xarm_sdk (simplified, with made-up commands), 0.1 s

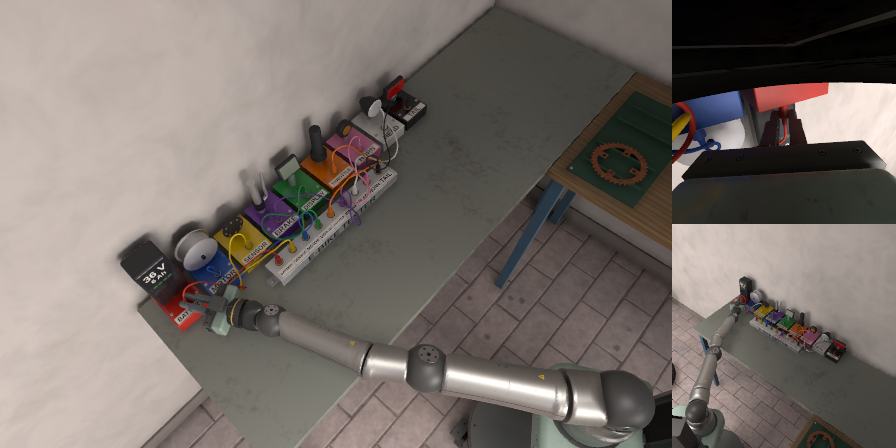R 1003 -2 69, 100 0 -3, 0 100 -1, 12. Camera 476 283 1117, 19 -47 -86, -96 -25 -7
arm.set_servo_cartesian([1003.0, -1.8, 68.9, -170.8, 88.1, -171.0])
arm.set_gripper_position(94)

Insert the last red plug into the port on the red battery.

arm.set_servo_cartesian([1003.9, -1.6, 67.9, -172.1, 88.1, -172.3])
arm.set_gripper_position(4)
